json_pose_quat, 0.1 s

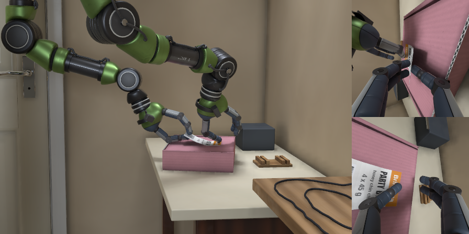R 615 -27 86, 54 29 -79, 84 -22 50, 37, tips 0 -27 145, 12 27 147, -12 27 146. L 508 25 85, 80 -43 -42, -37 19 -91, 0, tips 0 9 145, 12 -8 147, -12 -9 146. Base. Camera -87 -1463 366, 35 93 -14, 94 -35 1
{"right": {"position": [0.615, -0.027, 0.086], "rotation": [0.075, 0.713, 0.622, 0.316], "gripper": 0.037, "thumb": [0.000, -0.027, 0.145], "index": [0.012, 0.027, 0.147], "middle": [-0.012, 0.027, 0.146]}, "left": {"position": [0.508, 0.025, 0.085], "rotation": [0.274, -0.435, 0.722, -0.463], "gripper": 0.000, "thumb": [0.000, 0.009, 0.145], "index": [0.012, -0.008, 0.147], "middle": [-0.012, -0.009, 0.146]}, "base": [0.000, 0.000, 0.000]}

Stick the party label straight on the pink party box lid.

{"right": {"position": [0.614, -0.029, 0.081], "rotation": [0.077, 0.712, 0.623, 0.314], "gripper": 0.048, "thumb": [0.000, -0.037, 0.147], "index": [0.012, 0.027, 0.146]}, "left": {"position": [0.509, 0.024, 0.085], "gripper": 0.013, "thumb": [0.000, 0.017, 0.145], "index": [0.012, -0.015, 0.147], "middle": [-0.012, -0.015, 0.146]}}
